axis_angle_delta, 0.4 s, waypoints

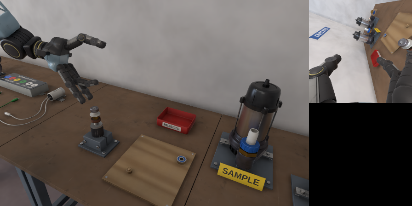R 567 -55 1034, 32 -93 -18, -32 7 -94, 106, tips 0 -70 176, 30 125 157, 0 59 178, -30 125 157. Camera 83 -557 1274, 76 42 -50, 50 -87 3

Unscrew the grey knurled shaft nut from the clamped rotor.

position: -1.6 -1.2 0.1; rotation: 0.32 -0.78 -0.54 51.4; gripper: 7.6; thumb: 0.0 1.4 -0.1; index: 0.0 0.0 0.0; middle: 0.0 -1.8 -0.8; ring: 0.0 0.0 0.0
